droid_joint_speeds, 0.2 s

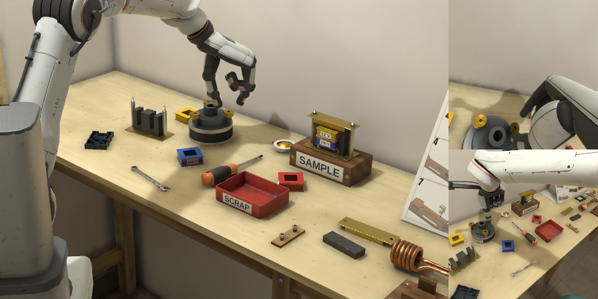R joints 30 28 79 -49 58 47, 644 -424 110, 1 0 -100, 25 -97 0, 20, tips 21 37 176, 21 95 178, 9 62 106, -14 57 94, -30 55 85. Torso joints 371. Base. Camera -1066 -263 799, 90 -8 -43, -8 -100 1

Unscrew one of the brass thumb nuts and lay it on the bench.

[0.00, 0.00, 0.05, -0.01, -0.06, 0.06, 0.85, 0.000, 0.000, 0.000, 0.000, 0.000, 0.000, 0.000, 0.000, 0.000, 0.000, 0.000, 0.000, 0.000, 0.000, 0.000, 0.000, 0.000, 0.000, 0.00]
